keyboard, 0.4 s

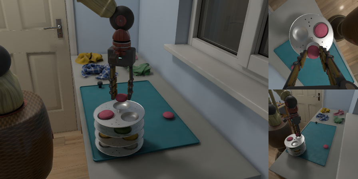R -38 404 805, 0 100 0, -97 0 23, 46. Base. Camera 617, 1 43 90, 100 -3 0

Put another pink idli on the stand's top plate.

> a1 w1 x1
